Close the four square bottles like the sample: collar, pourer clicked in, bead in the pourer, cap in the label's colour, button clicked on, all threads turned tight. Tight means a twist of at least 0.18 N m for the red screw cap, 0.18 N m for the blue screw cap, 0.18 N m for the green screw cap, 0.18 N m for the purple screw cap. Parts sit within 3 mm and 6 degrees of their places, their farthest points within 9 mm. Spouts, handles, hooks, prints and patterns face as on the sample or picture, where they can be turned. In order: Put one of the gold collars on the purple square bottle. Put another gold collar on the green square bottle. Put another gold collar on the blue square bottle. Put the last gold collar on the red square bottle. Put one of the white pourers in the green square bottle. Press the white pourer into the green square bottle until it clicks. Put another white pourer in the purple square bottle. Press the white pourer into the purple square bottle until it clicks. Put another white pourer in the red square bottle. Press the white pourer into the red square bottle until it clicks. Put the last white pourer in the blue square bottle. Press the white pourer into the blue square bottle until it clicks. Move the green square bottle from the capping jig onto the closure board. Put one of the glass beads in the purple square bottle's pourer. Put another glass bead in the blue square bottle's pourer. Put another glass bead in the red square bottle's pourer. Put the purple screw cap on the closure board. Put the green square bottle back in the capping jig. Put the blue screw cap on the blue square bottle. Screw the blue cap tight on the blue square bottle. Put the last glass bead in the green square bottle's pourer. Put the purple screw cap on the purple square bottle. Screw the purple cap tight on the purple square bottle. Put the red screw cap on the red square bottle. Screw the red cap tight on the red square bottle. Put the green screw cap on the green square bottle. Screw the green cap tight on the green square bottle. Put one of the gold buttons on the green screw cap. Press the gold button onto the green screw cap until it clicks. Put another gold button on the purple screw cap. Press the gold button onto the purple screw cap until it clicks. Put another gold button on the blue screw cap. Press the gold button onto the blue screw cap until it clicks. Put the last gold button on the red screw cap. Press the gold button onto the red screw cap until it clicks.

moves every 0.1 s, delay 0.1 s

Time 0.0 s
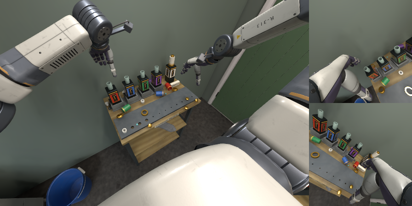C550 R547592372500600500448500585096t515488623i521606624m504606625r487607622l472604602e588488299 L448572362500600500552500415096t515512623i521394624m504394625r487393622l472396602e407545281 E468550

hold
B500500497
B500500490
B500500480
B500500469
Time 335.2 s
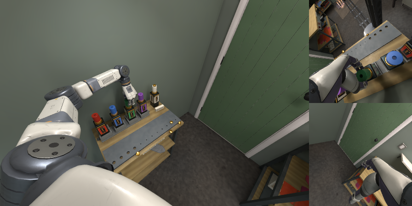C544 R645594250500600500553500585096t515488623i521606624m504606625r487607622l472604602e599490181 L451635395477593529441463572035t516479624i524429626m506430625r490457556l478458551e408576333 E532544

L498500500501524501500
L498500500501524501500
L498500499501524501500e501496502
L498500500501525501500
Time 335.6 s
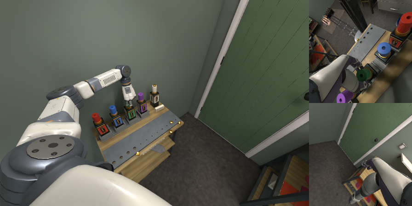C544 R645594250500600500553500585096t515488623i521606624m504606625r487607622l472604602e599490181 L451635394488593535468463588034t518479624i524429626m505430625r490457556l478458551e409576334 E532544

L497500500501524501500
L500500500500494500500t496472491
hold
hold
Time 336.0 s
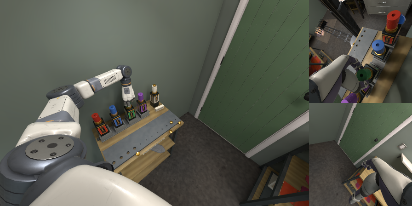C544 R645594250500600500553500585096t515488623i521606624m504606625r487607622l472604602e599490181 L451635394492593535477464590034t518479624i524429626m505431625r490457556l478458551e409576334 E532544

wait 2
Lt498481495i499511497m500510496
Lt499495499i500502499m500502499
Lt500501500i500498500m500498500
Lt500503500i500497500m500496500
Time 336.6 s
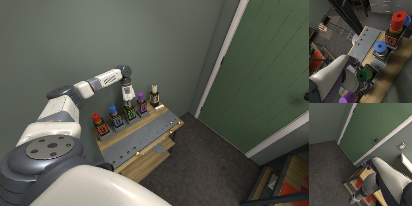C544 R645594250500600500553500585096t515488623i521606624m504606625r487607622l472604602e599490181 L451635394491593535475464590036t517480624i524428625m505430625r490457556l478458551e410576334 E532544

Lt500506500i500494500m500493500r500501501l500500501
Lt498506500i500493500m500492500r500502504l500502504
Lt498503500i500495500m501495500l500501503
Lt498500500i500499500r500501506l501502505
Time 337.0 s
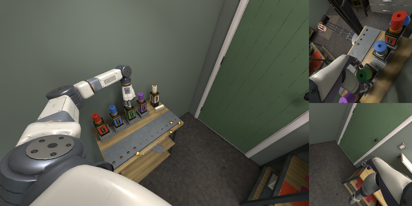C544 R645594250500600500553500585096t515488623i521606624m504606625r487607622l472604602e599490181 L451635394491593536476463590050t516486624i524421626m505422625r490459558l478459553e409576334 E532544

L500497500l500500503
L500486500t500499500r500501504l500500503
L505478499500498499500r500500502
L520482493499492498500r500500502l501500501
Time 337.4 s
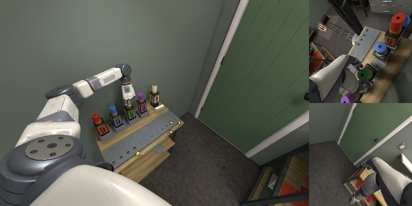C544 R645594250500600500553500585096t515488623i521606624m504606625r487607622l472604602e599490181 L452632394491593536475463590049t515486624i524421626m506421625r490460564l478460557e409575334 E532544

L536493488498486497500r500500502l501500501
L547508484497481496500
L551520483497476495500l500501501
L552526483496473494500
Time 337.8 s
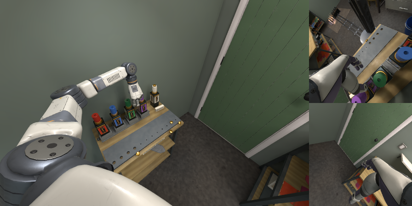C544 R645594250500600500553500585096t515488623i521606624m504606625r487607622l472604602e599490181 L466631389488594531455467583049t515486624i524421626m506421625r490460566l479460558e412577336 E532544

L551526484496471493500e511516500
L550526484497469493500
L550528483497468492500
L549529483496467492500
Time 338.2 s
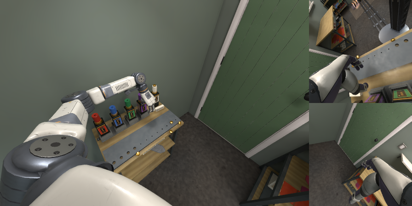C544 R645594250500600500553500585096t515488623i521606624m504606625r487607622l472604602e599490181 L488642381485597520422476558049t515485624i524421626m506421625r490460566l478461559e417584336 E532544

L549530484496468492500
L548531484496468492500
L547532484497469493500
L546534484497470493500
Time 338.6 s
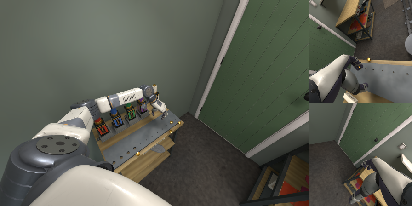C544 R645594250500600500553500585096t515488623i521606624m504606625r487607622l472604602e599490181 L508654374489599508402488518049t515485624i524421626m506421625r490460566l478461559e422593333 E532544

L545535484498472493500
L541537486498475494500
L535537488498480495500
L523531492499486497500
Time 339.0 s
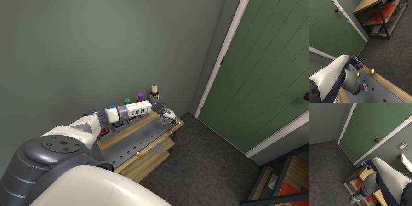C544 R645594250500600500553500585096t515488623i521606624m504606625r487607622l472604602e599490181 L526669368497600500402497480049t515485624i524421626m506421625r490460566l478461559e430604330 E532544

L511522496500491498500
L503512499
L501504500
hold
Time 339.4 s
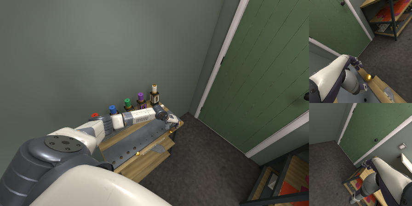C544 R645594250500600500553500585096t515488623i521606624m504606625r487607622l472604602e599490181 L531676366499600499405499469049t515485624i524421626m506421625r490460566l478461559e436611326 E532544

hold
L499507500t500495500i499505500m500505500
L498515500e502502499
L498520499t500495500i500505500m500505500e503503498
L500518500t500496500i500504500m500503500
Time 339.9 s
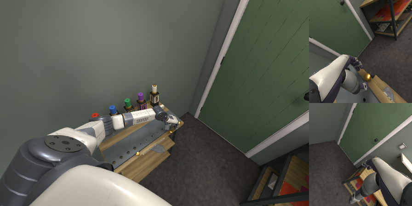C544 R645594250500600500553500585096t515488623i521606624m504606625r487607622l472604602e599490181 L530679366499600499405499469042t515482624i523425626m506425625r490460566l478461559e436611326 E532544

L500516499i500502500r500500499
L500513500i500501500r499500500
L500509500t500497500i500502500m500502500r500500499
L500506500t500499500i500501500m500501500r500500501
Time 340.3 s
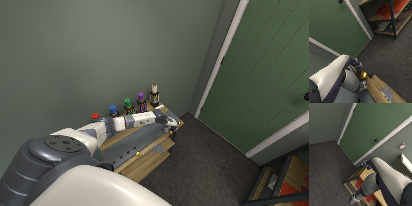C544 R645594250500600500553500585096t515488623i521606624m504606625r487607622l472604602e599490181 L530686366499600499405499470035t515478624i524428626m506428625r490460566l478461559e438613325 E532544

hold
Li500499500
hold
hold
Lt500496500i500506500m500505500
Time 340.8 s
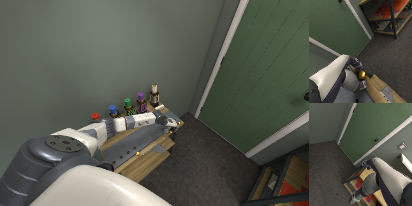C544 R645594250500600500553500585096t515488623i521606624m504606625r487607622l472604602e599490181 L530688366499600500405499470034t515477624i524429626m506429625r490460567l478461559e439613324 E532544

hold
Lt500496500i500506500m500505500
Lt499496500i500506500m500505500
Lt499496500i500506500m500505500
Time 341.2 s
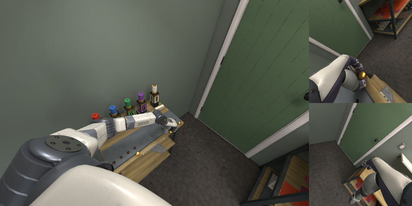C544 R645594250500600500553500585096t515488623i521606624m504606625r487607622l472604602e599490181 L530688366499600500405499470023t516473624i524435626m506434625r490460567l478461559e439613324 E532544

Lt500501500i500501500m500505500
Lt501498499i500503499m500501499r500500499
Lt501494499i499503499r500500498l501500499
Lr500500497l501499498
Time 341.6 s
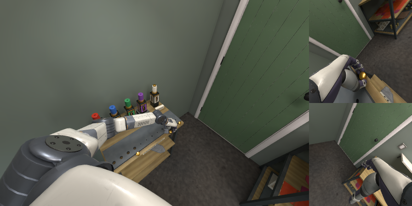C544 R645594250500600500553500585096t515488623i521606624m504606625r487607622l472604602e599490181 L530688366499600500405499470021t515474624i524438626m506438625r490460566l478461559e439613324 E532544

Lm500501500r500500497l501500497
Li500504499r500500497l500500498
Lr500499498l500500498
hold
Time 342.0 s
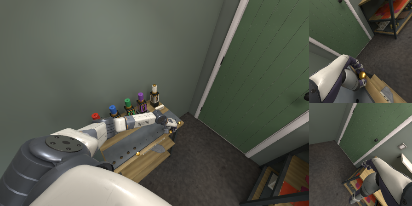C544 R645594250500600500553500585096t515488623i521606624m504606625r487607622l472604602e599490181 L530688366499600500405499470020t515473625i524437626m506437625r490460562l479461556e439613324 E532544

L500498500
L499489501
L495478502500499500500
L482467505500496500500
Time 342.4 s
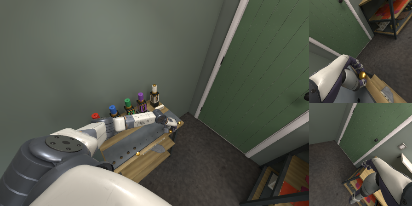C544 R645594250500600500553500585096t515488623i521606624m504606625r487607622l472604602e599490181 L530685366499600500405499469020t515473625i524437626m506437625r490459562l479460555e438613325 E532544

L468461508500493500500
L458458512500491500500
L455460512500491500500
L453460513500490500500
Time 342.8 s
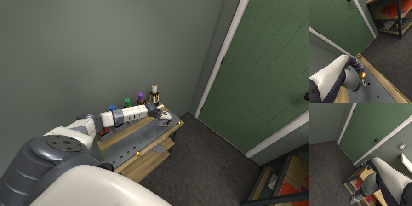C544 R645594250500600500553500585096t515488623i521606624m504606625r487607622l472604602e599490181 L517669370499600500408499460020t515473625i524437626m506437625r490459562l479460555e425606326 E532544

L454461514500489500500
L454463514499488500500
L454464515499488500500
L452464515499488500500
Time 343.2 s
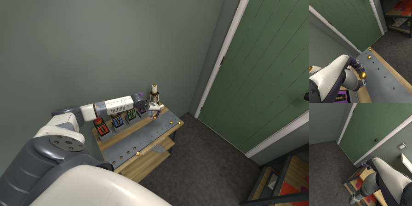C544 R645594250500600500553500585096t515488623i521606624m504606625r487607622l472604602e599490181 L497652376500600500416500445020t515473625i524437626m506437625r490459562l479460555e407594324 E532544

L452465516500488500500
L451466517500488500500
L452467517500489500500
L451468518500489500500
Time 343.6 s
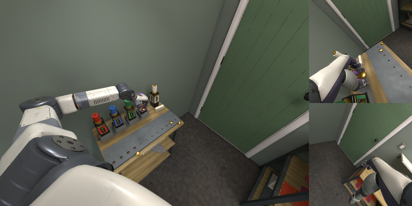C544 R645594250500600500553500585096t515488623i521606624m504606625r487607622l472604602e599490181 L477638382500600500427500432020t515473625i524437626m506437625r490459562l479460555e394578320 E532544

L451470520500490500500
L454476521499491501500
L458482522499493501500
L470491517500495500500
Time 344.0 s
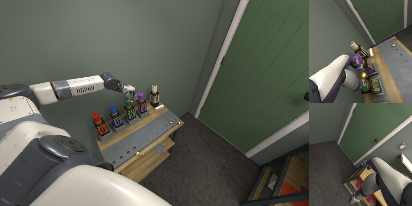C544 R645594250500600500553500585096t515488623i521606624m504606625r487607622l472604602e599490181 L458627391500600499437499422020t515473625i524437626m506437625r490459562l479460555e386562316 E532544

L481498513
L492502507
hold
L500500500
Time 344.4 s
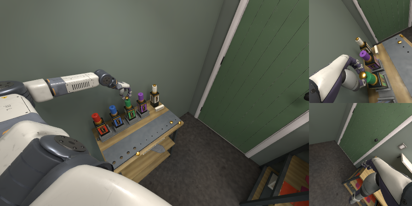C544 R645594250500600500553500585096t515488623i521606624m504606625r487607622l472604602e599490181 L450626395500600499440500420020t515473625i524437626m506437625r490459562l479460555e385558314 E532544

hold
hold
L500503499
L501505499
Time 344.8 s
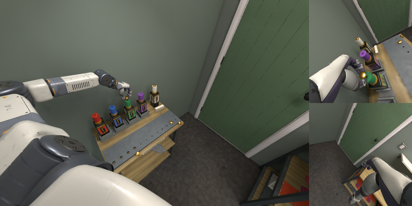C544 R645594250500600500553500585096t515488623i521606624m504606625r487607622l472604602e599490181 L450625395500600500440500420020t515473625i524437626m506437625r490459562l479460555e385558315 E532544

L501507499
L500507500
L500507500
L500505500
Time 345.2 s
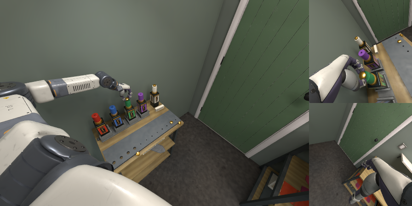C544 R645594250500600500553500585096t515488623i521606624m504606625r487607622l472604602e599490181 L450628395500600500439500420020t515473625i524437626m506437625r490459562l479460555e385559315 E532544

hold
hold
hold
L500501500t501497500i499502500m500501500r500500499
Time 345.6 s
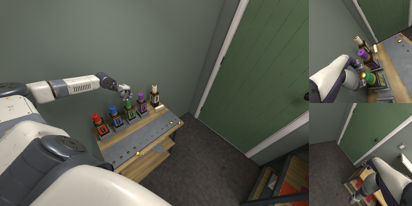C544 R645594250500600500553500585096t515488623i521606624m504606625r487607622l472604602e599490181 L451629395500600500439500420020t515473625i524438626m506437625r490459562l479460555e385560315 E532544

Lt500499500i500500501m500501500r500500501
Lt500502500i500498500m500497500r500500501
L500500500t500504499i500496499m500495500r500500501
L500497500t500506500i500491499m500492500l500500501
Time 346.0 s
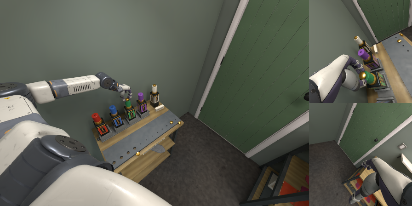C544 R645594250500600500553500585096t515488623i521606624m504606625r487607622l472604602e599490181 L451629395500600500440500420023t515474625i524436626m506436625r490459562l479460555e385560315 E532544

L500493500t500503499i500493499m500493500r500500502l500500502
L499491500t501500500i500497500m500497500
L500492499t500499500r500500502l500500502
L500495499t500499500r500500502l500500502
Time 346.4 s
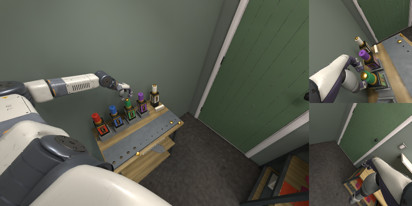C544 R645594250500600500553500585096t515488623i521606624m504606625r487607622l472604602e599490181 L450627395500600500440499420033t515478624i524429625m506429625r490459564l478460557e385558314 E532544

L500498500
hold
Ll501500501
hold
Lt500496500i500506500m500505500
hold
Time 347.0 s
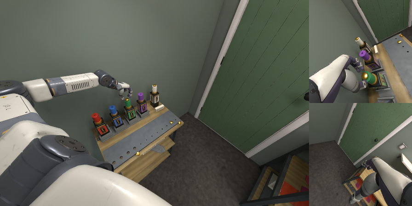C544 R645594250500600500553500585096t515488623i521606624m504606625r487607622l472604602e599490181 L450626395500600500439499420032t515477624i524430626m506429625r490459566l479460559e385558314 E532544

Lt500496500i500506500m500505500
Lt500496500i500506500m500505500
Lt500496500i500506500m500505500
Lt500496500i500506500m500505500
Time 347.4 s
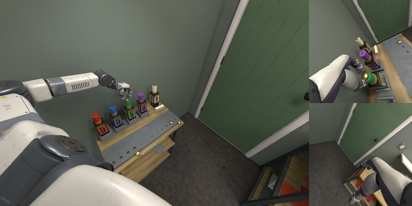C544 R645594250500600500553500585096t515488623i521606624m504606625r487607622l472604602e599490181 L450626395500600500439500420020t515472624i524437626m506436625r490459566l479460559e385558314 E532544

Lt500496500i500506500m500505500
Lt500496500i500506500m500505500
Lt500496500i499507499m500505500
Lt500496500m500505500
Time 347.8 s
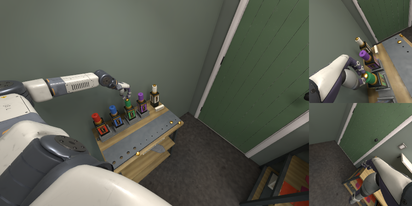C544 R645594250500600500553500585096t515488623i521606624m504606625r487607622l472604602e599490181 L450626395500600500439500420008t515467624i524445626m506442625r490459566l479460559e385558314 E532544

Lt500496500m500505500
Lt499496500m500504500
L500504500t499496500
L500511500t500495500
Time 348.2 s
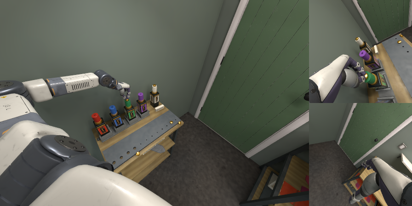C544 R645594250500600500553500585096t515488623i521606624m504606625r487607622l472604602e599490181 L450626395500600500439500420000t515462624i523450625m506448626r490459566l479460559e385558314 E532544

L500516499t500499500m500501500
L499521499t501492497i500502499m500503498r500500499l500500499
L499525500r500500498l500500498
L499528500m500503499
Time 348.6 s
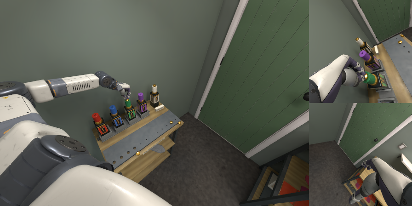C544 R645594250500600500553500585096t515488623i521606624m504606625r487607622l472604602e599490182 L450627396500600502440501420000t515461625i523451625m506450625r490459566l479460559e385559316 E532544

L499530499498500501500r500500498
hold
L499525500
L499517500
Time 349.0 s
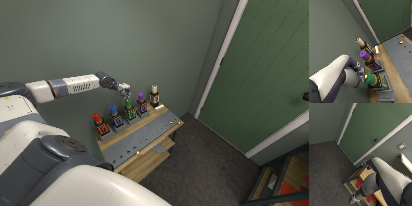C544 R645595250500600500553500585096t515488623i521606624m504606625r487607622l472604602e599490183 L450627397500600503440503420000t514462624i523451624m507452624r490459563l479460557e385559317 E532544

L499510500
L499503500
L499501499
L500500499i499501500l500500499
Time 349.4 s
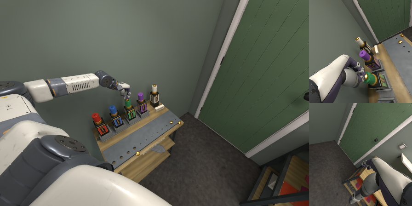C544 R645594250500600500553500585096t515488623i521606624m504606625r487607622l472604602e599490181 L450626395500600500440500420000t515461624i524451624m507452624r490459563l479460557e385558315 E532544

hold
hold
L500501500t501492498i499503499r500500499
Lt501491497m499503498
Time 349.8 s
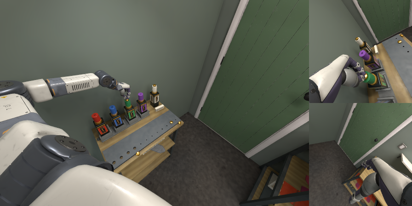C544 R645594250500600500553500585096t515488623i521606624m504606625r487607622l472604602e599490181 L450626395500600500440500420000t515460624i523451625m507451625r490460562l479460557e385558314 E532544

Li499503499l500500499
L502497498t501493498i500501500m499501499
L508491495t500504500i501492501m500492501r500500501l500500501
L522492491502499501500t500515501i502480502m501482501r500500502
L539503487504499502500t500519501i501479501m501480501l500500502
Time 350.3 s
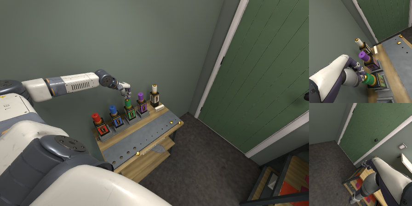C544 R645594250500600500553500585096t515488623i521606624m504606625r487607622l472604602e599490181 L453624393499600500440500420000t515461624i524446626m506446625r491460563l478460557e385557314 E532544

L552514486505498503500t500514500i500486499m500486500r500500502l500500502
L557520488506498504500r500500502e524550518
L557523491507497504500e532553519
L556525493508497505500l501500501e538553518
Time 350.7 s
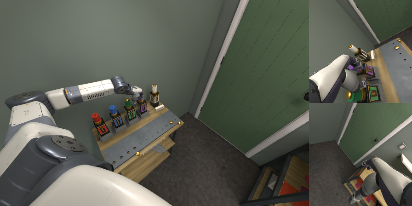C544 R645594250500600500553500585096t515488623i521606624m504606625r487607622l472604602e599490181 L473630388495600508442503419033t515477624i524428625m506429625r491460565l478460559e390571319 E532544

L556527493508497505500
L555527494509498505500
L555528494509498505500
L555529495509497505500
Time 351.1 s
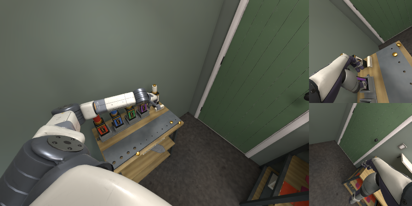C544 R645594250500600500553500585096t515488623i521606624m504606625r487607622l472604602e599490181 L496641386488597519445509417034t515478624i524428625m506429625r491460566l479460559e408593326 E532544

L554529496509497505500
L555530496509497505500
L553530497509497505500e558525498
L553531496508498505500e559520495
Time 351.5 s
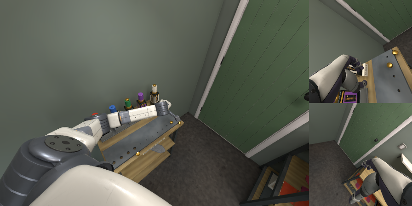C544 R645594250500600500553500585096t515488623i521606624m504606625r487607622l472604602e599490181 L519652384480593529448515416034t515478624i524428625m506429625r491460566l479460559e432609326 E532544

L551531497508498505500e559516492
L552532497507498504500e561513489
L548531498507498503500e559508488
L543531497506498503500e556503486
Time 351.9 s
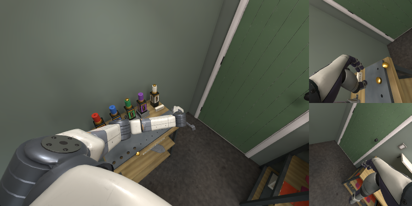C544 R645594250500600500553500585096t515488623i521606624m504606625r487607622l472604602e599490181 L540665384473588538449521416034t515478624i524428625m506429625r491460566l479460559e457616324 E532544

L534527498504499502500
L524523499503499501500
L513515501
L505508500
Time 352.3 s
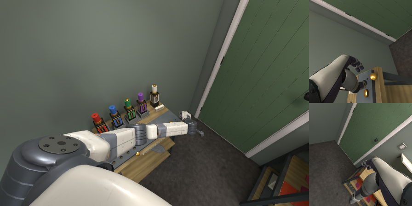C544 R645594250500600500553500585096t515488623i521606624m504606625r487607622l472604602e598490181 L553675383469585543451524416034t515478624i524428625m506429625r491460566l479460559e477616318 E532544

hold
hold
hold
hold
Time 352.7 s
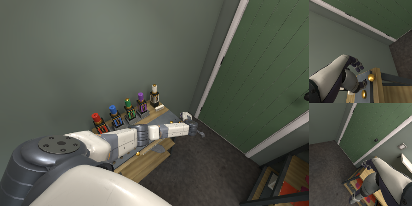C544 R645594250500600500553500585096t515488623i521606624m504606625r487607622l472604602e599490181 L554676383469585543451524417034t515478624i524428625m506429625r491460566l479460559e480616317 E532544

L500500500
L499505501501500502500
L498515504503500504500
L497522505503500505500
L497523505
L497519505
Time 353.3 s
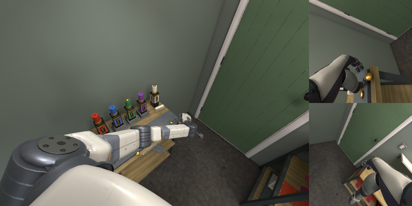C544 R645594250500600500553500585096t515488623i521606624m504606625r487607622l472604602e599490181 L553682384466582545450524417034t515478624i524428625m506429625r491460566l479460559e484616315 E532544

L498512503
L499506502
hold
hold
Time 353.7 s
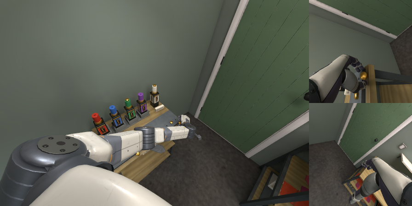C544 R645594250500600500553500585096t515488623i521606624m504606625r487607622l472604602e599490181 L552687386465582546449525417034t515478624i523429625m506429625r491460566l479460559e488616314 E532544

hold
Lt500496500i500503500m500505500
hold
Lt500496500i501503500m500505500
